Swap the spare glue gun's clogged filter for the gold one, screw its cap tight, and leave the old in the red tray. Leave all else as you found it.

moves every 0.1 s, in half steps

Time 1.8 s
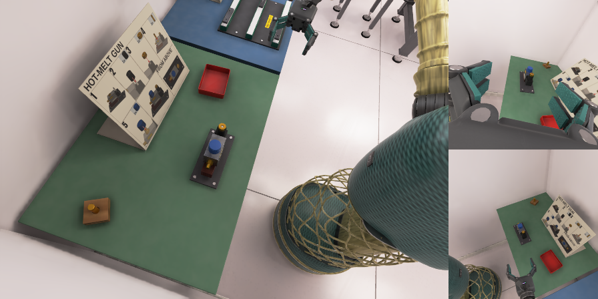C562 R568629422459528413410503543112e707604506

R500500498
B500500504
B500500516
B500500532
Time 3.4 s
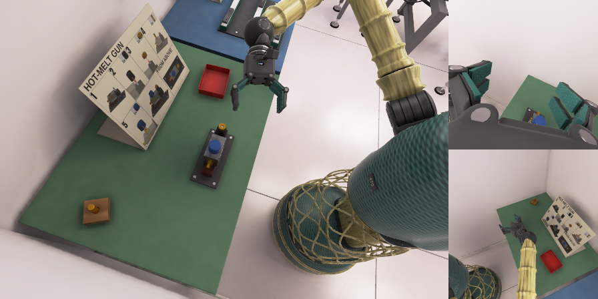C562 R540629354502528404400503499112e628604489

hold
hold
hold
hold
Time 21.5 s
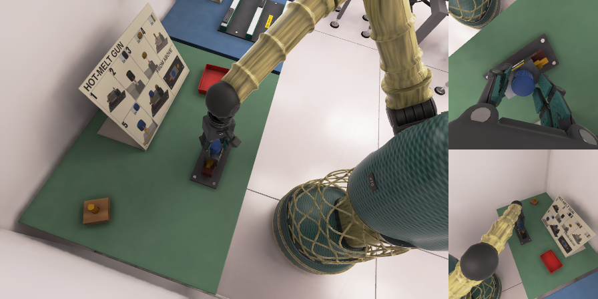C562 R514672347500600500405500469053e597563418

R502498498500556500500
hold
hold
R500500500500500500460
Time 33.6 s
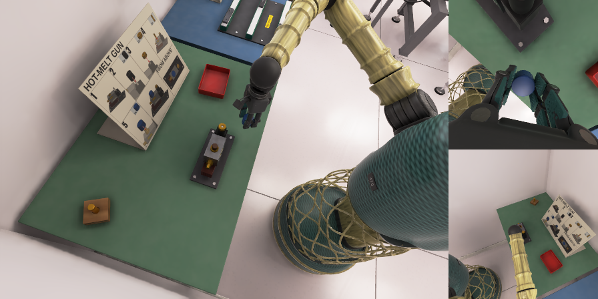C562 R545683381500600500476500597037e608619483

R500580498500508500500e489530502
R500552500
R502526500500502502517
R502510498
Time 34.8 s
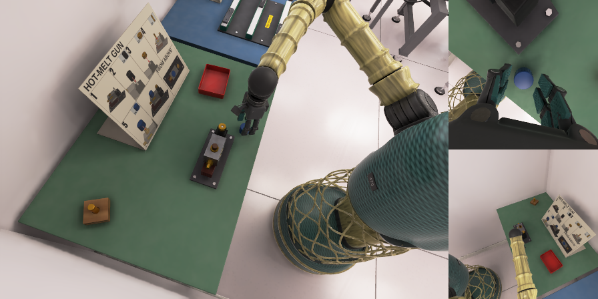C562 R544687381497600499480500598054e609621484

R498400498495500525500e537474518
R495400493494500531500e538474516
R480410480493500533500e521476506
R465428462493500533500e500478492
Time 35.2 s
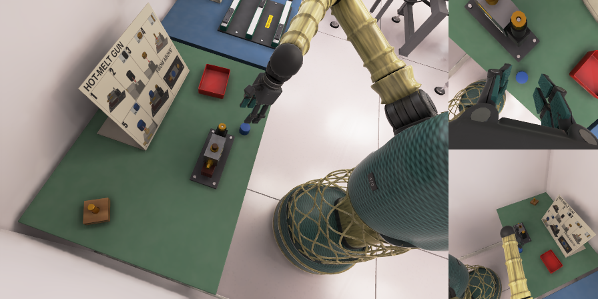C562 R542665379475597495480500598054e615615486

R446456444494500531500e475480474
R435480430495500527500
R427496424495500525500
R428502422495500525497e443488450
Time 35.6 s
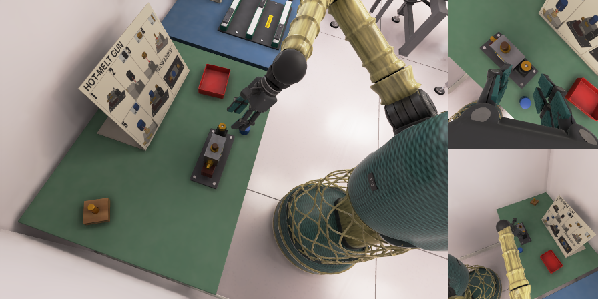C562 R529659365455589491480500598054e607610478

R430502423495500525500e443494448
R433502427495498525500e447496449
R445502438496498520500e456500456
R462502456497500514500
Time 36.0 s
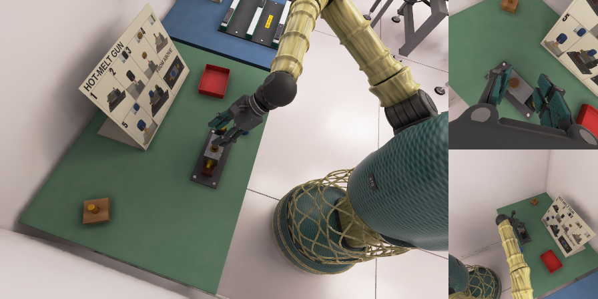C562 R515659349441580488480499598051e595609467

R482504478498500510500
R495500493
R500500500
hold
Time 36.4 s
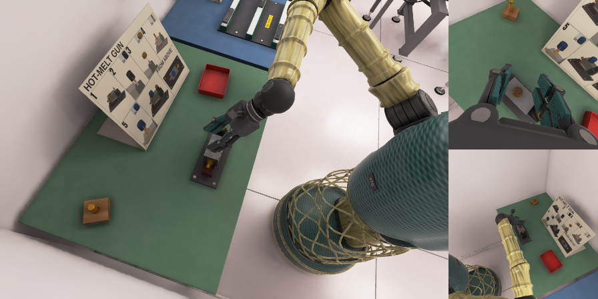C562 R513659347438577488480499598051e594609465

hold
hold
R500518500500500500497
R498538502500500500484
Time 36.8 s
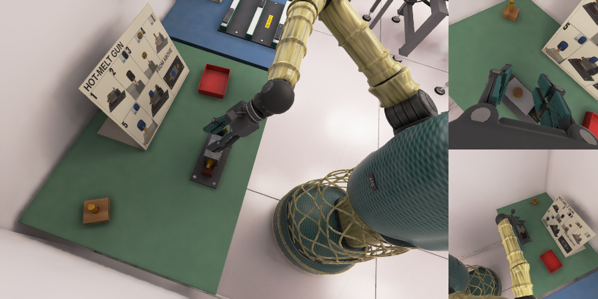C562 R512661347438577488480499598049e593609465

R498544502e491522502
R500538500e491522502
R500520498
R500506498
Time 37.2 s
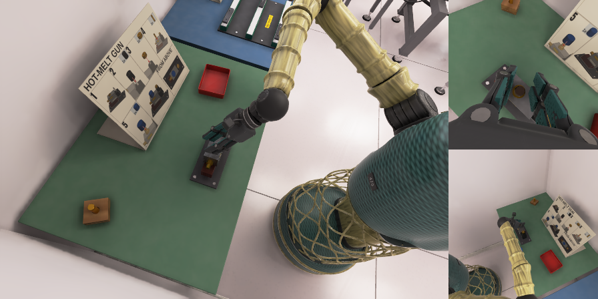C562 R512669347438577488480499598035e592613465

hold
R500500498500500500464
hold
hold
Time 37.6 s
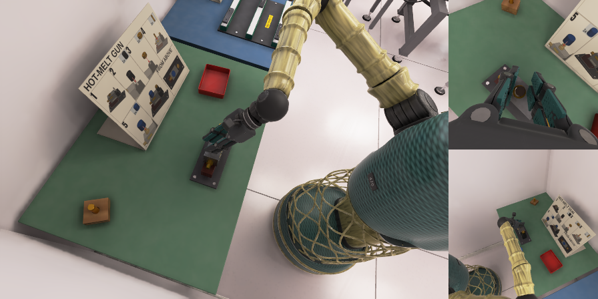C562 R512669347438577488480499598018e592613465

hold
hold
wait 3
R502478498
R502458498
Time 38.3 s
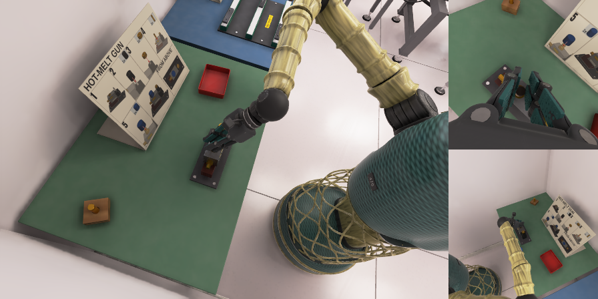C562 R512667347438577487480499598017e592612465

R502444498e509480498
R500438502e510480500
R500428520500504498500e521474508
R500422541500508500500e531476518
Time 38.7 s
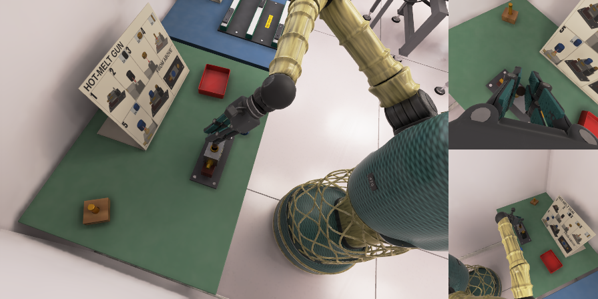C562 R512653348438578488481499598017e595607466

R502450572500514500500e543492539
R500484600500518502500e551512553
R498504612500520502500e553524560
R500508610500522500500e552524555
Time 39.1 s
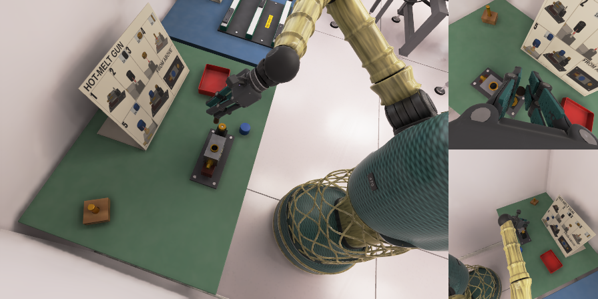C562 R512647365437577494491500600017e606608477

R501508606502522500500e549526549
R501512606502522502500e552528547
R500520612500522502500e554532547
R500522610500520500500e552534545
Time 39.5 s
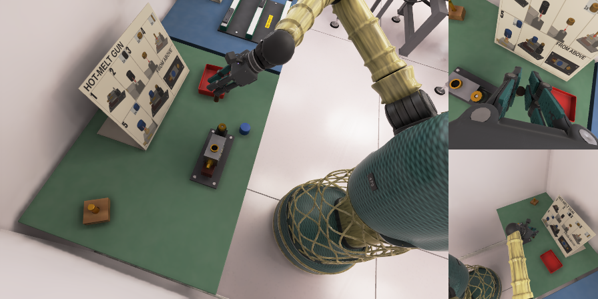C562 R512650393436576506509500600017e618615488

R501526606502520500500e551534541
R502528604502520502500e550536536
R502530604502520502500e548538534
R502536604502518500500e547538532
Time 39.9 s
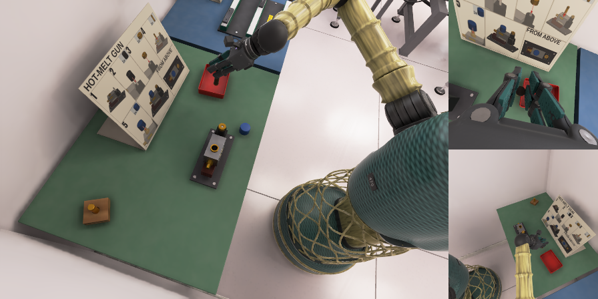C562 R512657417436576515524500597017e629623497

R499546598500514500500e547540530
R499550586500510500500e544540527
R501546567
R501536545
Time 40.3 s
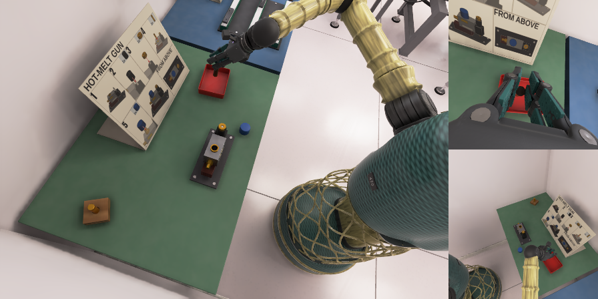C562 R512667436438576520531500595017e639632503

R502520521
hold
R500498498
hold
hold
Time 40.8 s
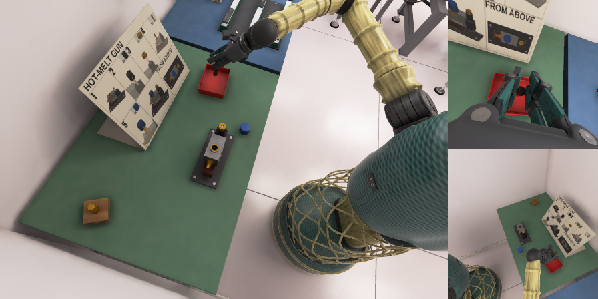C562 R512670439438576520531500595017e641633504

hold
R499498496
hold
R501498496
hold
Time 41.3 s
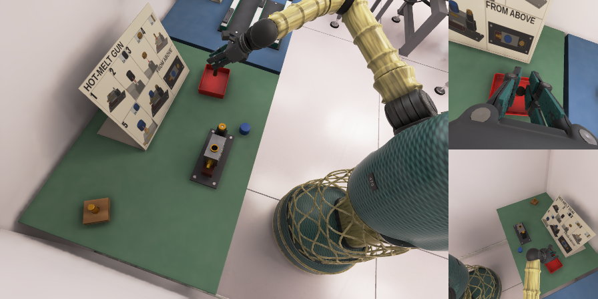C562 R512670439438576520531500595017e640633503

hold
hold
R500516500
R500534500
R500546500
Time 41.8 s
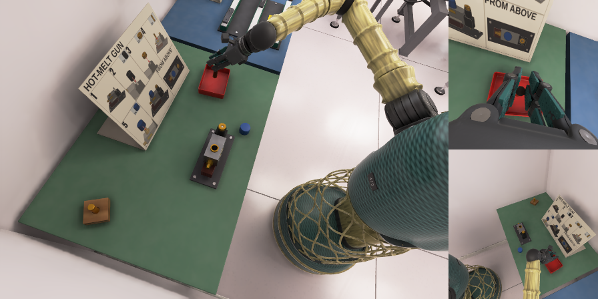C562 R512674439438576520531500595017e640634504

R500548498
R500538498
R502524498500500500524
hold
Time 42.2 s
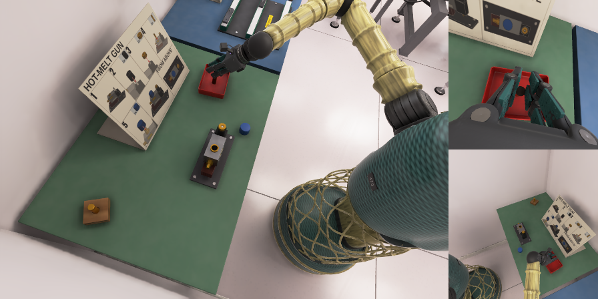C562 R512682439438576520531500595022e640636504

R500500498
hold
hold
hold
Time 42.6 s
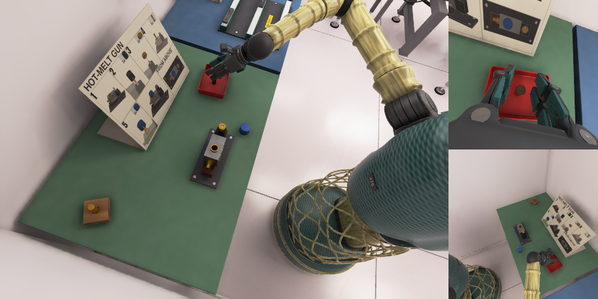C562 R512682439438576520531500595042e640636504

hold
R500476498
R499452496
R488436477500498500500e480484490
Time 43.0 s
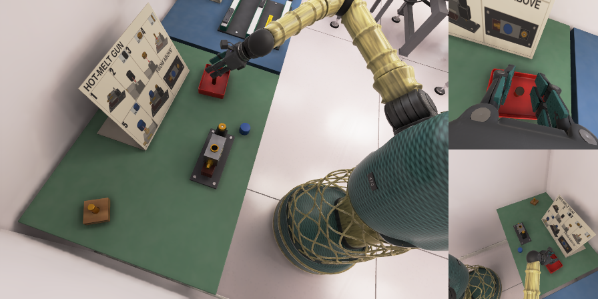C562 R512677439438576520531500595042e640634504

R474434456500494500500e461472480
R458458433502492500500e441464470
R449480416502490502500
R445494409500488502500
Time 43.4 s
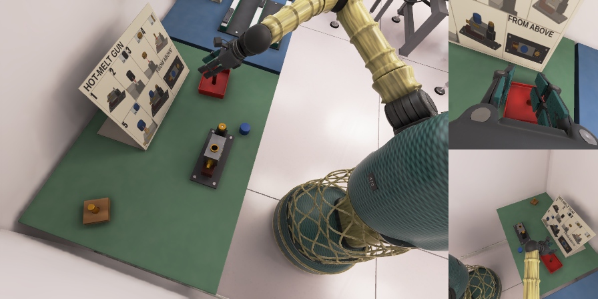C562 R503668425436575517525500597042e628627497

R445496407500488500500
R445496407500488502500e426476451
R444496405500488502500e427484449
R443496407500488502500e427484445
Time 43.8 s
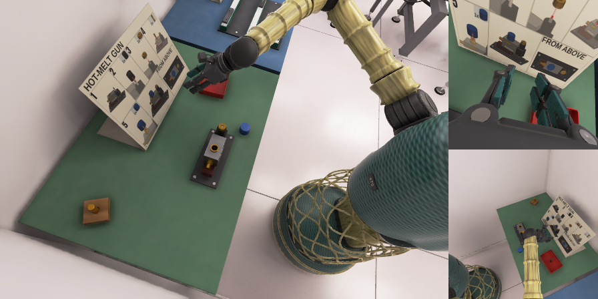C562 R491667405435575511517500599042e611621486

R443496407500488502500e430482441
R445494407500486502500e435484440
R445496407500486502500e437488438
R445498409499488504500e438490434
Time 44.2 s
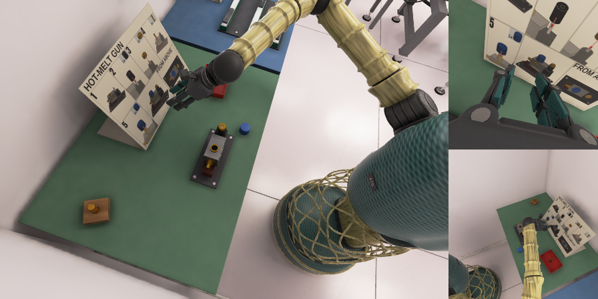C562 R478666384434575505507500600042e596617472

R443500409500488502500e440494433
R445500407500488502500e442500433
R445502407500488502503e445498430
R445500409499488504500e447500428
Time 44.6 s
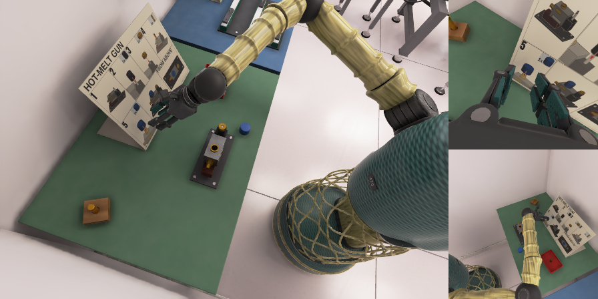C562 R466667364433574499498500600042e583616456

R445502409499488504500e449504427
R445504409500488502500e452510425
R445506409500488502500e453512421
R443508409499488504500e455514420
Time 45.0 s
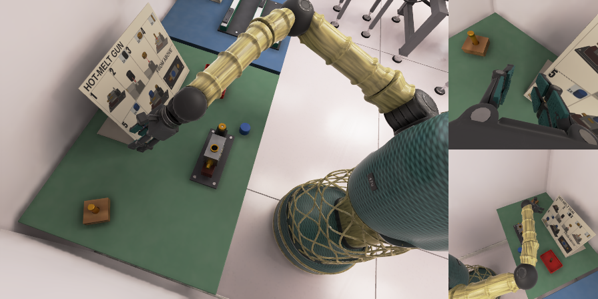C562 R454668343433574493489500599045e572618438

R443506409499488504500e458514416
R445506409500488502503e462518415
R444508411500488502500e464522413
R444508411499488504500e467524410
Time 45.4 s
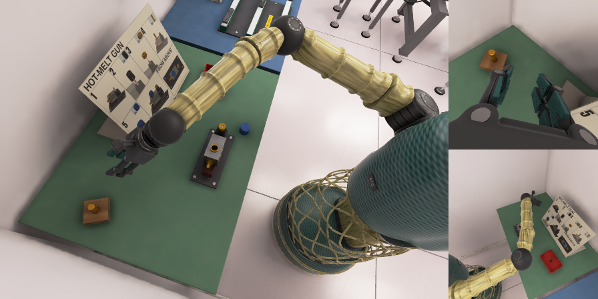C562 R441669323434573486480501598048e563622418

R445508409501488504500e470528404
R445506409499488504500e473532401
R446508414499488504500e478530398
R455506432500490502500e486524409
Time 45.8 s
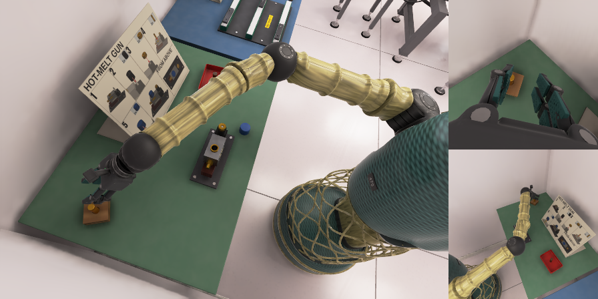C562 R431671305434573481472500596048e557628395

R469504451500494502503e493520435
R484500476e496514469
R495500495e499506494
R498498502500500502500
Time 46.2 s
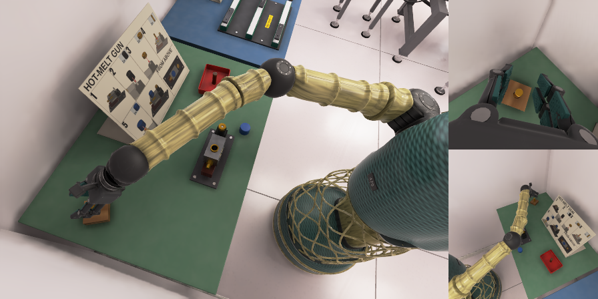C562 R425672296435572478469500595051e555631386

hold
hold
hold
hold
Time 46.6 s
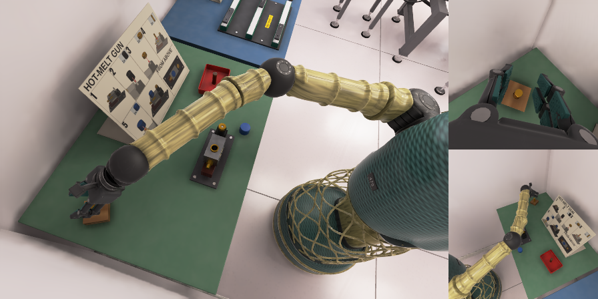C562 R425672296434572478469500595051e555631386

R502500502
R500502502500500500496
R498518502
R498534500500500500485
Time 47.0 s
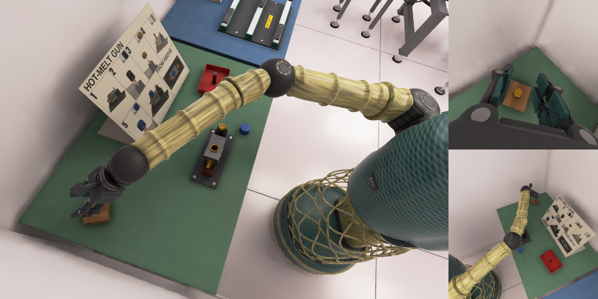C562 R425675297434572478469500595043e555632386

R498540500
R500536500
R502522500
R502506498
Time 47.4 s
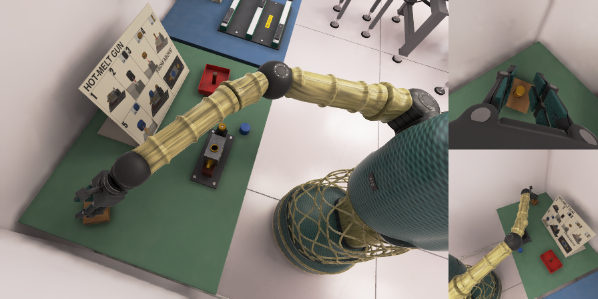C562 R424681297434572478469500595035e555634386

hold
R500498498500500500464
hold
hold
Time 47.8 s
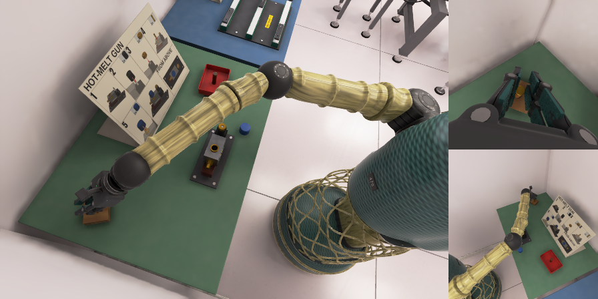C562 R425681296434572478469500595017e555634386

hold
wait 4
R500502502
hold
hold
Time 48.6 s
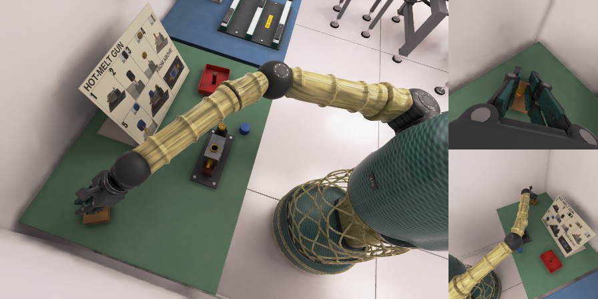C562 R425681297434572478469500595017e555634386

hold
R502480500e502496502
R504456503e505482505
R513434507e505468513
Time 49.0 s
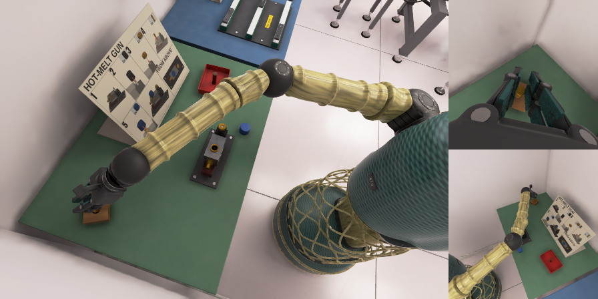C562 R425675297434572478469500595017e555633387

R526424511e510458531
R542420523e516448554
R558422534e520444571
R570426538e525446580
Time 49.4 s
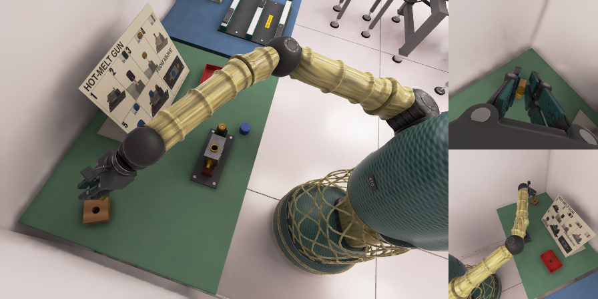C562 R436658303433571478469500595017e558622398

R575436542e528450583
R583454545500502498500e533456588
R590470551e537464591
R591484553500502498500e539470589
